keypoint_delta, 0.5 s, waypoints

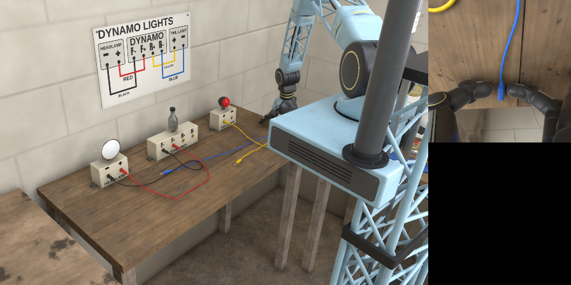R 350 838 1588, 9 99 9, -65 -1 76, 21, tips 0 -23 157, 30 123 159, 0 21 160, -30 122 159. Base. Camera 1692, 1 50 87, 100 -3 0

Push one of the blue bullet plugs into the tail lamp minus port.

R499502502496500506506501494t500504501i500502498m500496501r500502498 B500500500
